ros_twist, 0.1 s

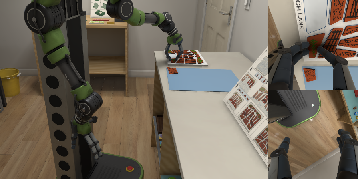R 57 -219 650, 12 -9 -99, 94 -32 14, 126, tips 0 -75 146, 12 74 147, -12 74 147. L 315 506 851, 0 0 -100, 99 12 0, 20, tips 0 19 144, 12 -19 146, -12 -18 146. Base. Camera 477 -991 1347, -24 87 -43, 96 27 1

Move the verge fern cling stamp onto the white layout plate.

right_twist: {linear: {x: 0.000, y: 0.000, z: 0.000}, angular: {x: 0.00, y: 0.00, z: 0.00}}
right_gripper: {position: 0.126}
right_thumb: {thumb_x: 0.000, thumb_y: 0.000, thumb_z: 0.000}
right_index: {index_x: 0.000, index_y: 0.000, index_z: 0.000}
right_middle: {middle_x: 0.000, middle_y: 0.000, middle_z: 0.000}
left_twist: {linear: {x: 0.003, y: -0.008, z: 0.038}, angular: {x: 0.00, y: 0.00, z: 0.00}}
left_gripper: {position: 0.031}
left_thumb: {thumb_x: 0.000, thumb_y: 0.000, thumb_z: 0.000}
left_index: {index_x: 0.000, index_y: -0.011, index_z: -0.001}
left_middle: {middle_x: 0.000, middle_y: 0.000, middle_z: 0.000}
cmd_vel: {linear: {x: 0.000, y: 0.000}, angular: {z: 0.00}}
